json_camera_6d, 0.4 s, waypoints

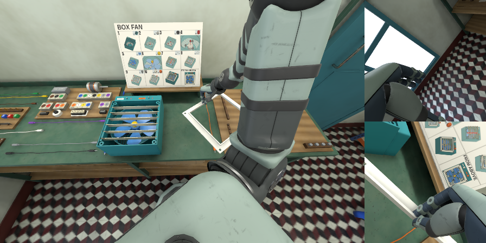R 113 -98 618, 6 61 79, -51 -66 55, 0, tips 12 33 104, 21 42 105, 5 43 104, -8 36 47. L -526 548 206, 0 54 84, 100 3 -2, 81, tips 13 10 103, 18 -89 104, 3 -89 105, -11 -90 102. Base. Head -37 57. Camera 639, 0 -54 -84
{"right": {"position": [0.113, -0.098, 0.618], "rotation": [-0.857, 0.435, -0.277, -0.513, -0.660, 0.549], "gripper": 0.000, "thumb": [0.012, 0.033, 0.104], "index": [0.021, 0.042, 0.105], "middle": [0.005, 0.043, 0.104], "ring": [-0.008, 0.036, 0.047]}, "left": {"position": [-0.526, 0.548, 0.206], "rotation": [0.040, -0.841, 0.540, 0.999, 0.034, -0.021], "gripper": 0.081, "thumb": [0.013, 0.010, 0.103], "index": [0.018, -0.089, 0.104], "middle": [0.003, -0.089, 0.105], "ring": [-0.011, -0.090, 0.102]}, "base": [0.000, 0.000, 0.000], "head": [-0.639, 0.998]}

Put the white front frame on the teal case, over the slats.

{"right": {"position": [-0.029, -0.081, 0.578], "rotation": [-0.662, 0.628, -0.410, -0.745, -0.493, 0.449], "gripper": 0.000, "thumb": [0.023, 0.080, 0.064], "index": [0.010, 0.015, 0.089], "middle": [0.003, 0.023, 0.089], "ring": [-0.008, 0.036, 0.047]}, "left": {"position": [-0.527, 0.549, 0.206], "rotation": [0.040, -0.841, 0.540, 0.999, 0.034, -0.022], "gripper": 0.081, "thumb": [0.013, 0.010, 0.103], "index": [0.018, -0.089, 0.104], "middle": [0.003, -0.089, 0.105], "ring": [-0.011, -0.090, 0.102]}, "base": [0.000, 0.000, 0.000], "head": [-0.639, 0.998]}
